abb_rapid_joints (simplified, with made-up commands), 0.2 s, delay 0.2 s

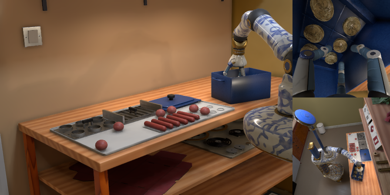R joints 29 60 -18 53 20 62 -27, 593 -383 76, 13 -5 -99, 94 -32 14, 56, tips 0 -36 147, 32 18 147, -31 18 147. Torso joints 580. Base. Camera -556 1259 505, 73 -64 -25, -67 -74 -4
MoveAbsJ [28.7,60.1,-18.1,52.8,20.1,61.7,-26.6], v10, fine, tool0;
g_MoveTo 56.2;
Set_thumb [0.0,-36.0,146.8];
Set_index [31.8,17.9,147.3];
Set_middle [-30.9,18.2,146.9];
Set_torso [579.6];
Set_base [0.0,0.0,0.0];

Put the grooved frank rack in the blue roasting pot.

MoveAbsJ [23.7,52.8,-22.6,53.7,21.1,69.4,-18.7], v300, fine, tool0;
g_MoveTo 40.7;
Set_thumb [0.0,-27.2,146.8];
Set_index [25.8,14.9,147.3];
Set_middle [-24.1,14.1,146.9];
Set_base [0.0,0.1,0.0];
